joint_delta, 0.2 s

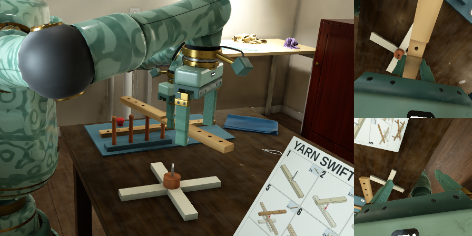R joints 138 74 -113 114 -118 122 -142, 419 -379 317, 0 -1 -100, -66 -75 1, 110. L joints 80 8 -69 89 119 -136 61, 489 3 182, 0 1 -100, 90 44 1, 36. Torso joints 270. Base. Camera 194 -1036 585, 26 90 -34, 97 -25 5

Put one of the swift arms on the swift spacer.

R502501500500500502499500 L451401515427420493388491 B500500500
